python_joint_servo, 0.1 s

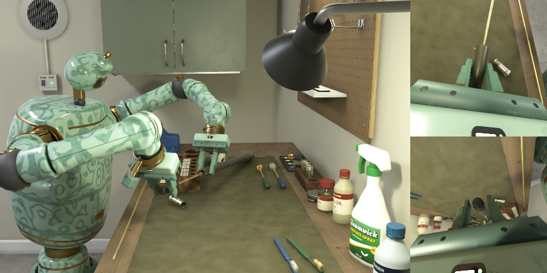R joints 110 66 -81 88 -93 109 -94, 526 -324 1045, 5 55 -83, -100 8 0, 34. L joints 131 19 -121 85 -42 54 108, 551 -22 1013, -3 -63 -78, -100 7 -1, 28. Torso joints 235. Base. Camera 892 -1304 1397, -25 95 -20, 97 26 -1
right.servo_j([1.928, 1.155, -1.416, 1.531, -1.621, 1.901, -1.645])
right.gripper.move(0.034)
left.servo_j([2.282, 0.336, -2.107, 1.485, -0.739, 0.950, 1.893])
left.gripper.move(0.028)
torso.move(0.235)
base.move(0.000, 0.000, 0.000)

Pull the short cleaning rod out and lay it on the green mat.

right.servo_j([1.945, 1.148, -1.426, 1.541, -1.657, 1.921, -1.635])
left.servo_j([2.286, 0.339, -2.106, 1.487, -0.738, 0.953, 1.894])
left.gripper.move(0.000)
